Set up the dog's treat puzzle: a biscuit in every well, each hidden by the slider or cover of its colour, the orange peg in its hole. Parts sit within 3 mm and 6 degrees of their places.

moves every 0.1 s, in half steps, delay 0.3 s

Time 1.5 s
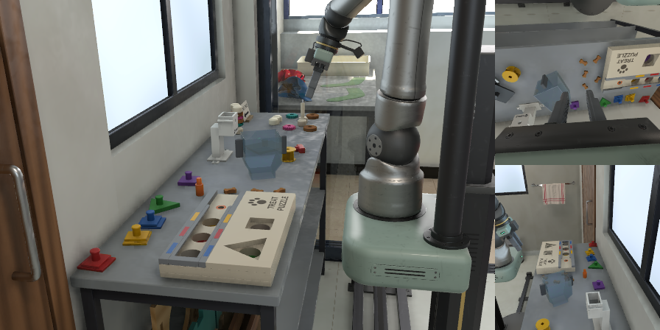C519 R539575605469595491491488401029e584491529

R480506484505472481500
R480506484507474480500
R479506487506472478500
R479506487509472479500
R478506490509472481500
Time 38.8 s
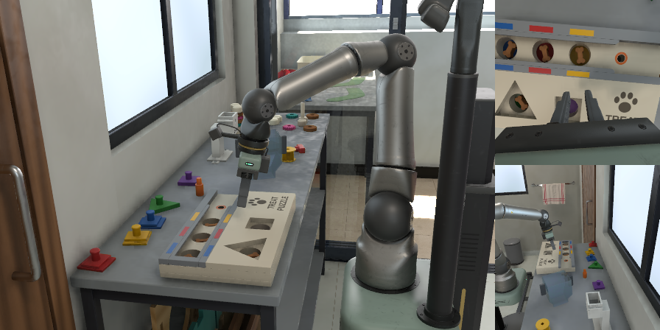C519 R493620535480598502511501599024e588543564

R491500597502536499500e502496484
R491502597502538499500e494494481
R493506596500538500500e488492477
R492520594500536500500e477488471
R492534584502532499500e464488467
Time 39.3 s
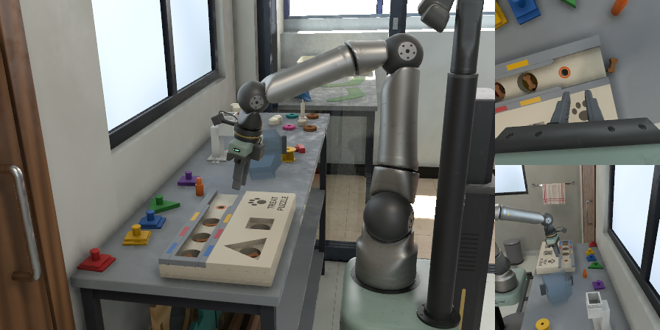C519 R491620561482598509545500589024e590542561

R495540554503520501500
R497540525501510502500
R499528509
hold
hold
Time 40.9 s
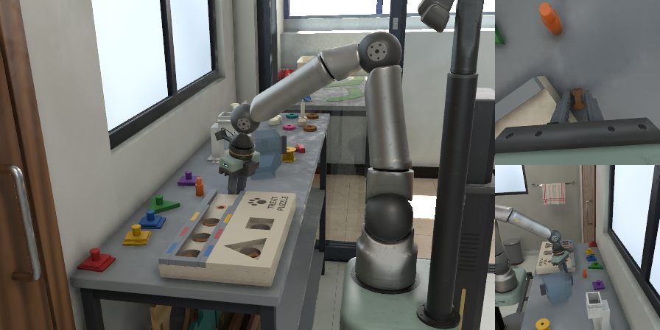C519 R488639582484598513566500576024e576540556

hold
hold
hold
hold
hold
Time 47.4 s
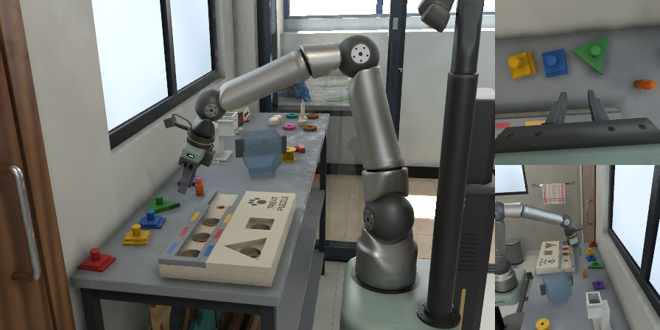C519 R450623564464593508522501598034e559545563

R470518526502506504500
R485510511
hold
hold
hold
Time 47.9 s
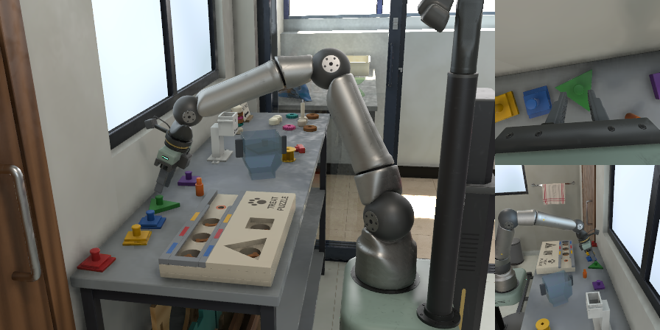C519 R438628574461591511528500596034e548551571

R493520503499500503500
R487540505e483512507
R489544505
R497530499
R501516502e496506510
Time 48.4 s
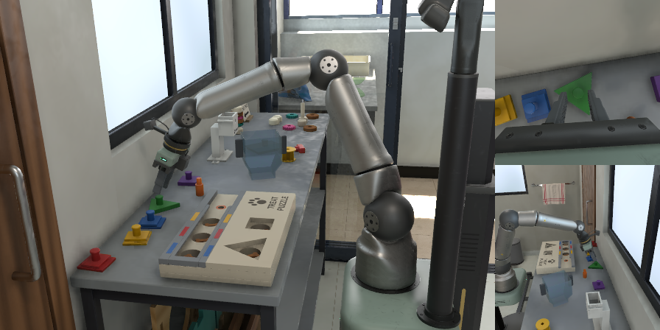C519 R437631575460591511528501596034e547553572

R500506500
hold
hold
R500498500500500500466
hold
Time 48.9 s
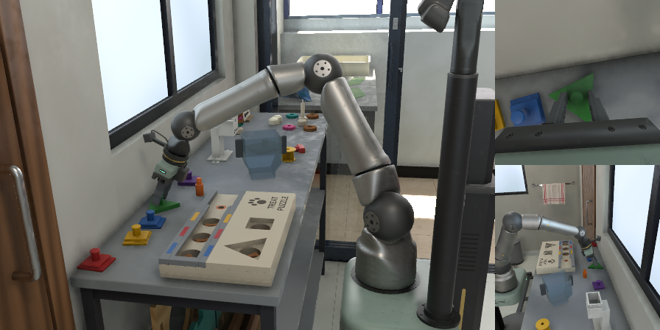C519 R436637575460591511528501596034e545554574

R500500500
hold
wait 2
R500474500
R504446494500498500500
R517426480500494500500
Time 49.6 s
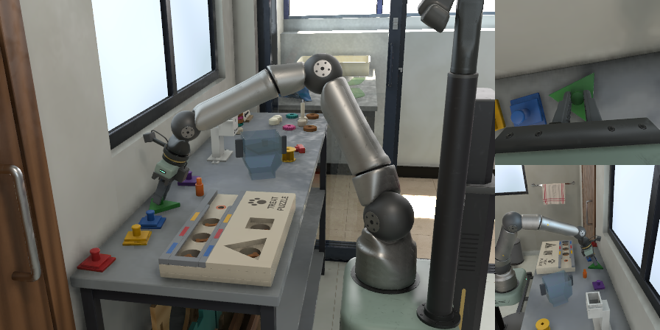C519 R436636575460591511528501596020e545554573

R530422459500488500500
R547438437500484500500
R558464421500480500500
R564484414500478500500e560466446
R566494414499476498500e559470445
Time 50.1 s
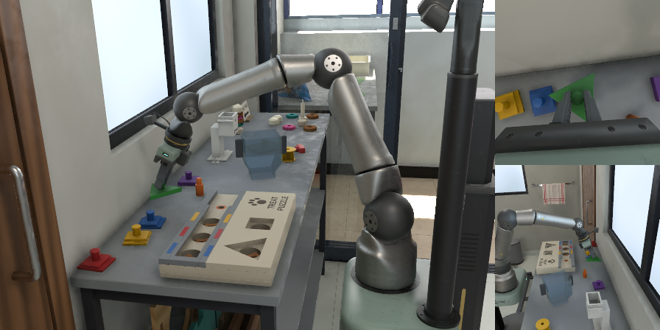C519 R441620568459591509522501598020e555547568

R564500414499476498500e556476448
R563502417499478498500e554484462
R564502414500478500500e552492493
R567502413500476500500
R567500413497476499500
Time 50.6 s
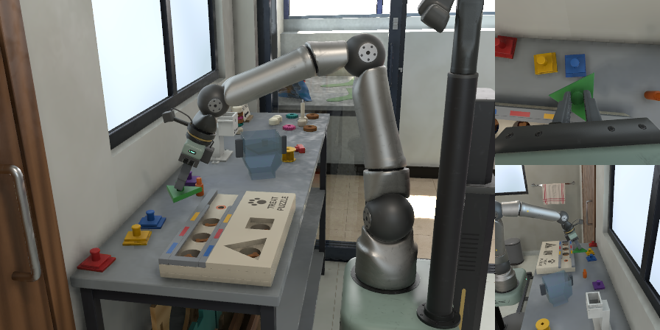C519 R458617545458591500501500600020e571540553

R567498413497476499500
R567498413499476498500e524512537
R567500413500476500500e518512532
R567502413500478500500e513508525
R567504413499478498500e505506517
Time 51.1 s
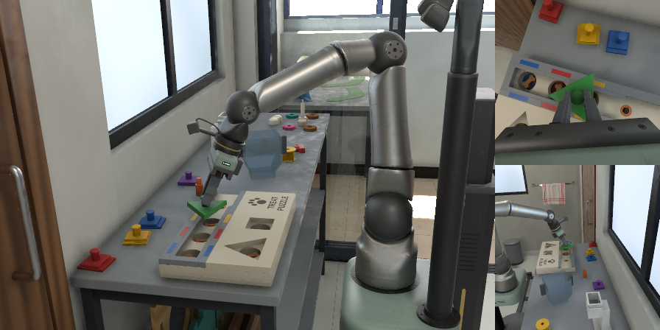C519 R476617521459591491479500598020e582541561

R560510420499478498500
R551516431497480499500
R535520455498488501500
R517522478500494500500
R505516491
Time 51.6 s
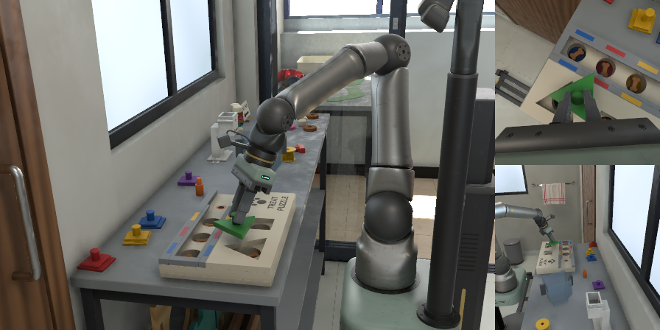C519 R494619498462591483459500591020e583543564

hold
hold
hold
hold
R500510500
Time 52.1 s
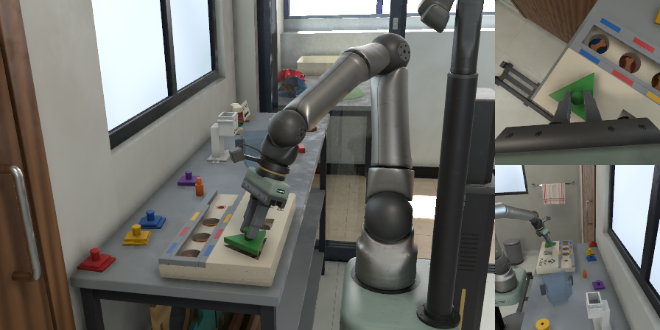C519 R497623494463591481455500589020e583542563

R502518499
R500518500
R500514500
R500514500
R500512500
R500506500
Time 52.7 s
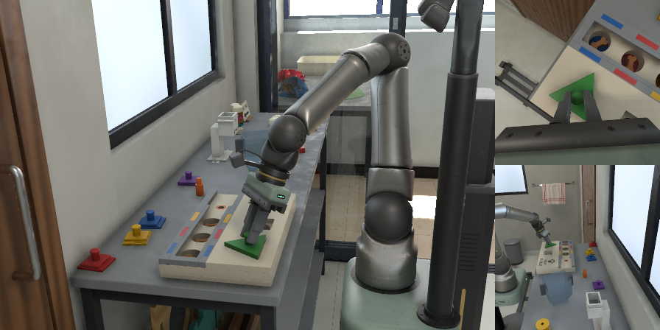C519 R497626493463591481455500590020e582542561

hold
hold
hold
R500500500500500500511
hold
hold
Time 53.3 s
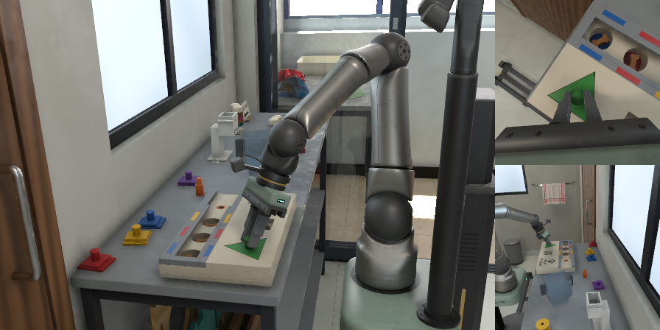C519 R497628493463591481455500590025e582541561

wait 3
R499474503
R497450512500502500500e507510532
R485450546500508500500
R470466578500512500500
R465482597499516498500
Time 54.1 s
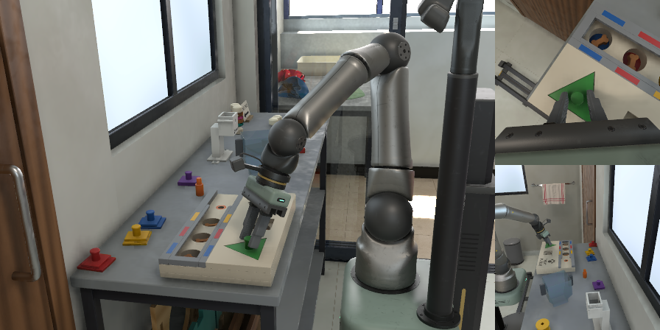C519 R497624494463591481456500590031e583542564

R463494602499518498503e515512526
R463500602502516499500e511510521
R463500602502516499500e509508516
R464500604502518499500e507506510
R462500605500518500500e501504508
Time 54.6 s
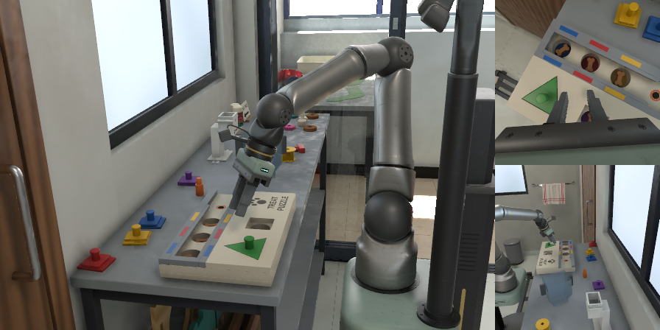C519 R489618517462591486468501595034e588546572

R463500602500516500500e495502504
R463500602502516499500e491500504
R463500602502518499500e484500504
R463500602502518499500e480502504
R463500602502516499500e477504507
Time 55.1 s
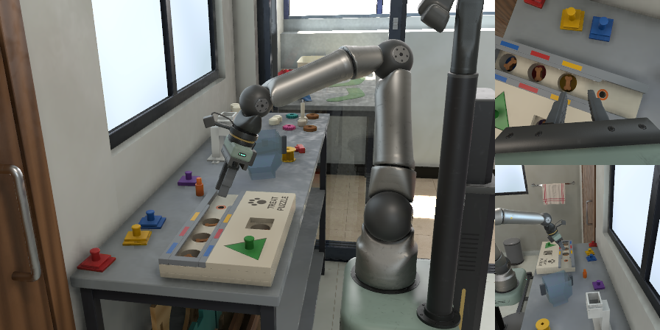C519 R479618546461592492483501598034e587547575

R463500602502516499500e473506514
R463500602500518500500e469508520
R463500602500518500500e467514525
R463500602502516499500e465518530
R463500602502516499500e462522533
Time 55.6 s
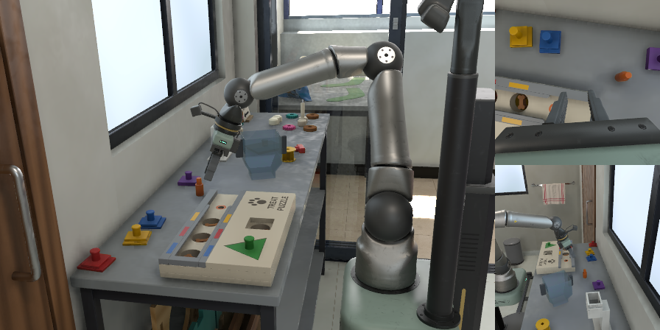C519 R469618574461592499499501600034e580549579

R463504602500518500500e461528536
R465512602500518500500
R465524597502516499500
R467534588502514499500
R477538564501510502500
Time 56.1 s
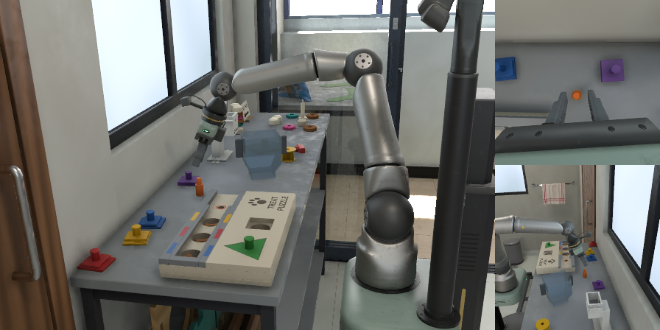C519 R459619603462592505515501599034e569556589

R486534539501508502500
R494520518
hold
hold
hold
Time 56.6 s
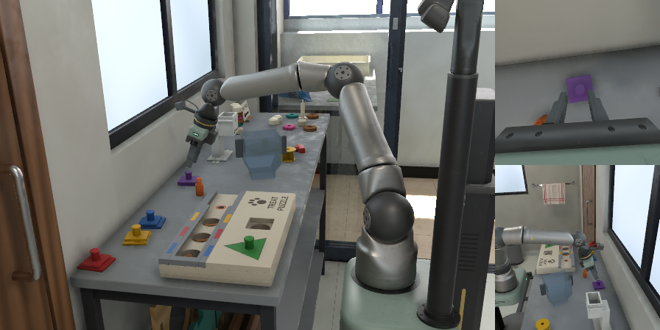C519 R452627620463593509525501597034e562563596

R492512501
R484526503
R486534504
R494532500502500499500
R498528501
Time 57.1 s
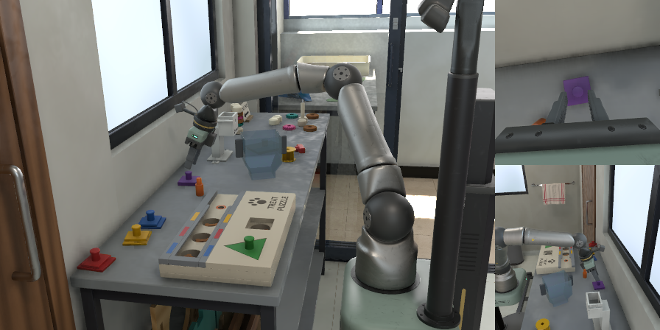C519 R451629621463592509525501597034e560565597

R500520500
hold
R500502500
hold
R500500500500500500466
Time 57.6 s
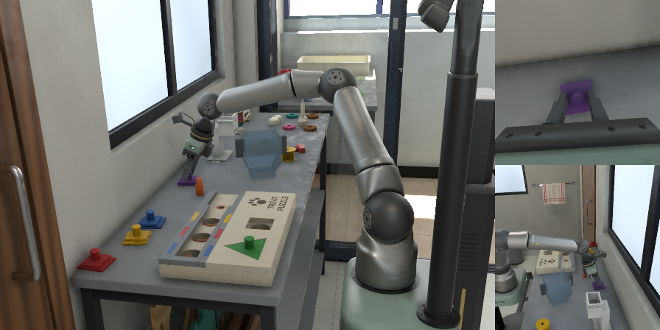C519 R450637621463593510525500597034e559566598

hold
hold
hold
hold
hold
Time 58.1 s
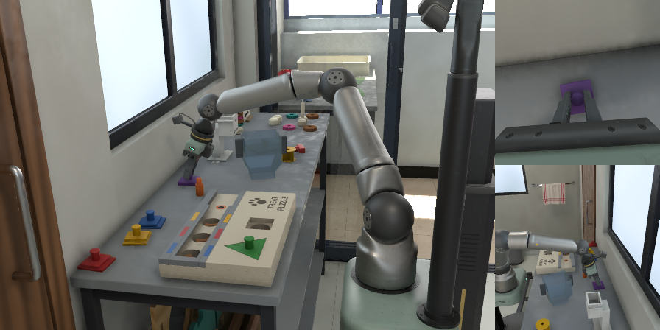C519 R450637621463593510525500597020e559566598

R499474498
R502446495
R514426477
R525422457
R537438432
R545464416
R550482407500502500500
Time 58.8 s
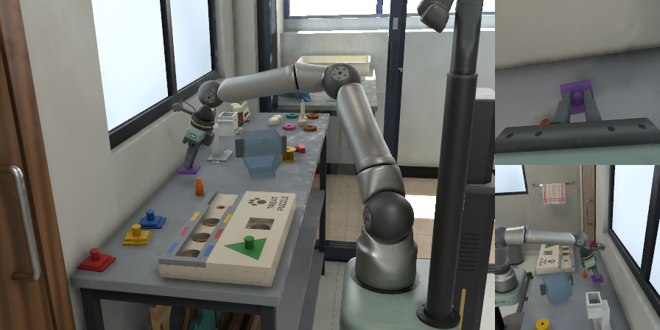C519 R453622616463592510525500597020e563560592

R551494405
R551500405497502499500
R551500405497502499500
R551500405
R552502407500502500500
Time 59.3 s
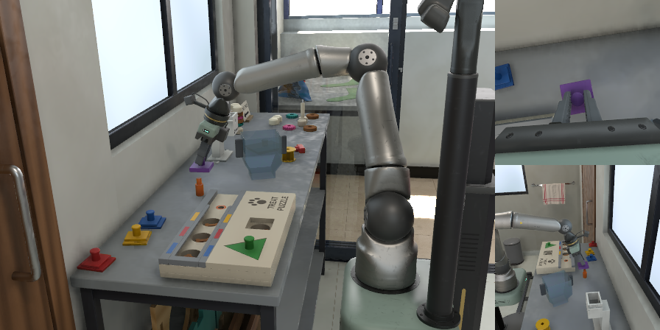C519 R466617591463592511527500596020e576547574

R552502407
R551500405e551500492
R551498405497502499500e549506508
R551496405e542508508
R553498404e537508506
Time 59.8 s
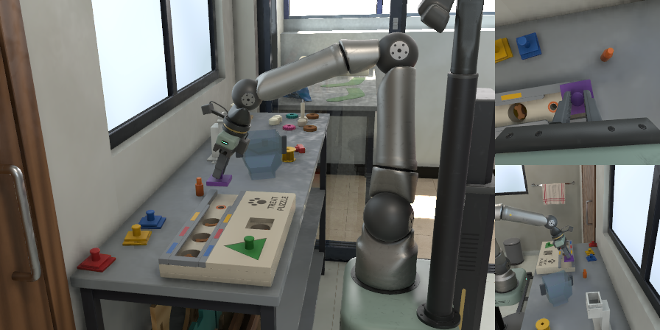C519 R480618565463592512528499596020e589542561

R552498407500502500500e529508507
R551500405
R549502405
R547508415
R539516427
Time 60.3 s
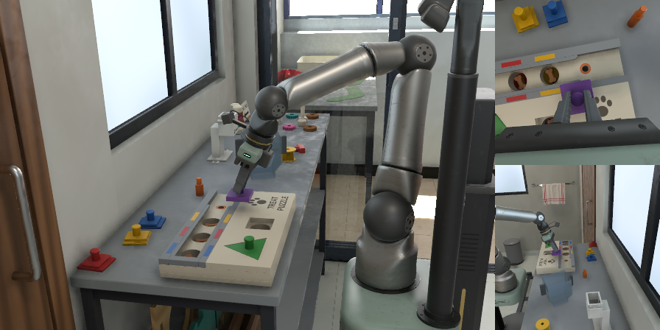C519 R494618539464592512530499595020e599544562

R525520451498502501500
R511520476
R503512492
hold
hold
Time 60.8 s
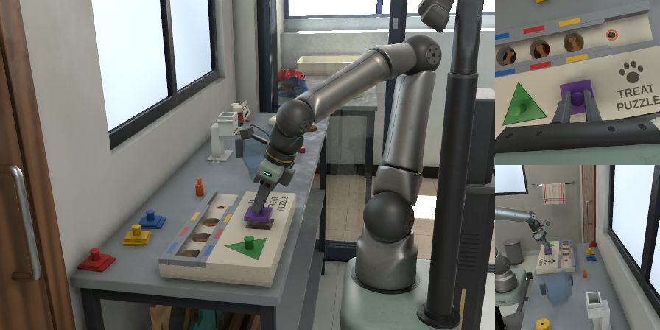C519 R503623523464592512531500595020e600543559

hold
hold
R500510500
R502520499500498500500e492498501
R503520501e492498501
R501514502e495498498
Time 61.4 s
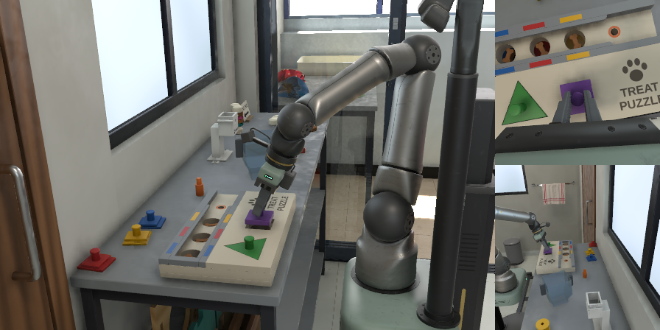C519 R503624523464592512531500595020e599543559

R500512500e494500496
R500512500
hold
R500502500
hold
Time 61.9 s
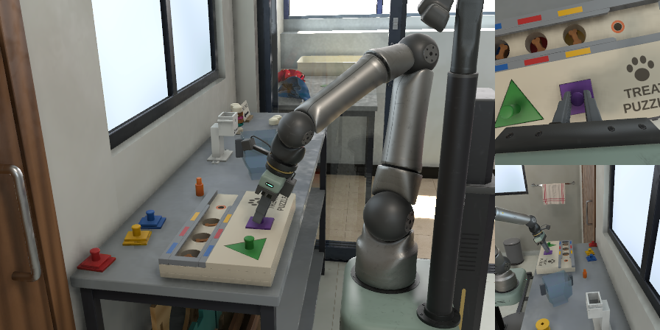C519 R503628523464592512530500595020e598542559

hold
R500500500500500500511
hold
hold
hold
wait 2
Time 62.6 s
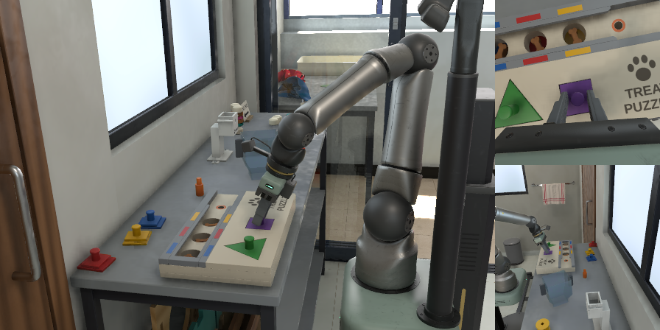C519 R503628523464592512530500595031e598542559

R491480504
R477460507500498500500
R449462519500496500500
R422474531501494502500
R407486537502492504500
R406492540502492504503e442486459
R403498539502492504500
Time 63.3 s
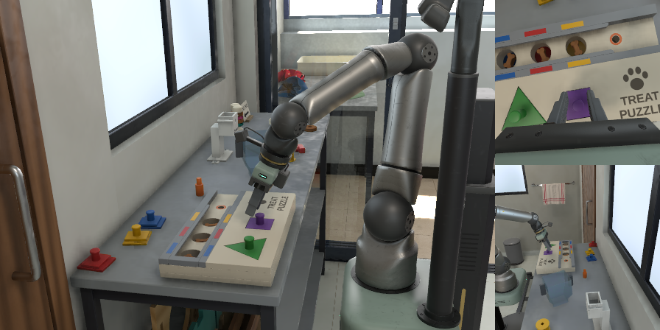C519 R495621526463592511528500596031e594541556

R405500538500492504500
R405500538499492503500
R403500539502492504500
R403502539502492506500
R406508540500494504500
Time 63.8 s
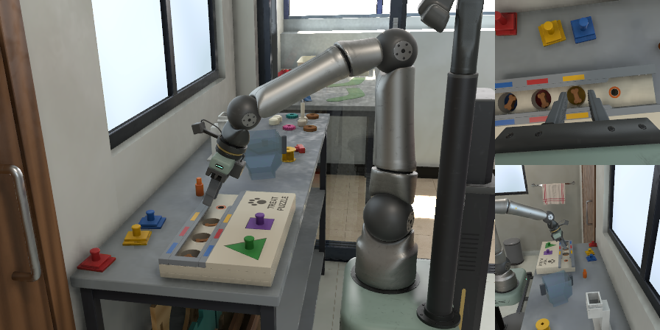C519 R470620536461592508521500598034e576537539

R408518539500494504500
R414528534502492504500
R437532526
R461530514499498503500
R483516505499498503500
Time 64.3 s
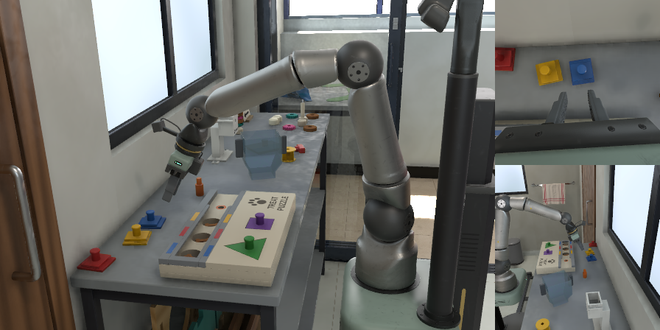C519 R444623547457590506514500599034e549544518

R494506502
hold
hold
R494512500
R488526503
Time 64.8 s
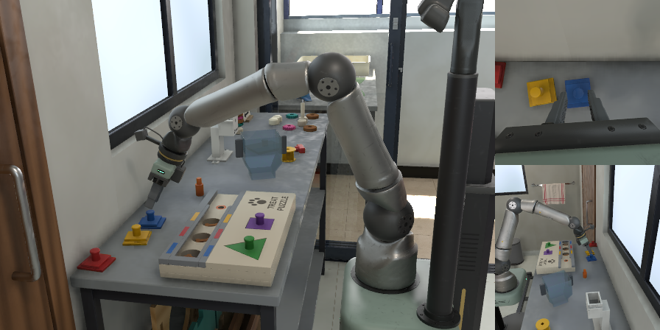C519 R436627550456590505511500599034e542546517

R488534503
R494532500
R498528501
R500520500
hold
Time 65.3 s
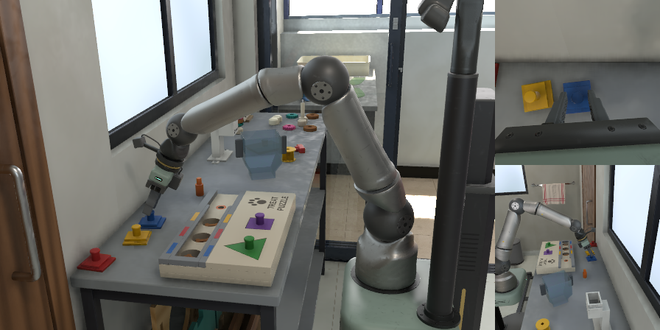C519 R434634550456590505512500599034e538548517

R500502500
R500500500500502500466
hold
hold
hold
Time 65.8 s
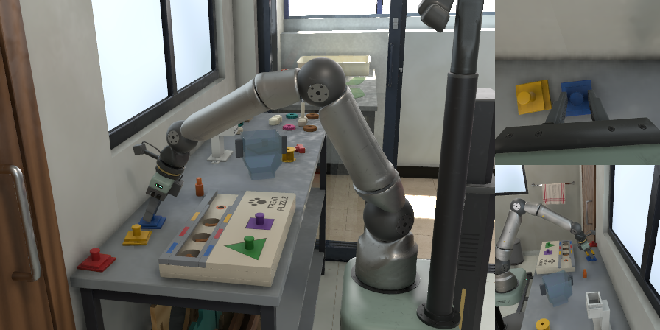C519 R434637550456590505512500599026e537549517

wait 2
R502476499
R504450500
R519428503
R538424508500502500500e558474508
R565436514500506500500
